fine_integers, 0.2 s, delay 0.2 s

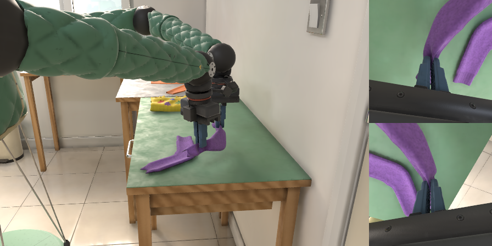R 778 -263 860, 6 4 -100, 56 -83 0, 4. L 856 -123 860, 1 -7 -100, -100 -1 -1, 4. Base. Camera 671 -1067 1220, 7 93 -35, 100 -8 0
77786,-26271,86033,-29847,-9167,-1110,407,85578,-12269,85991,21975,-21788,853,408,0,0,0

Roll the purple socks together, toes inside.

71252,-25086,85542,-29818,-9156,-1040,644,79072,-11072,85517,21942,-21773,791,622,1,4,5
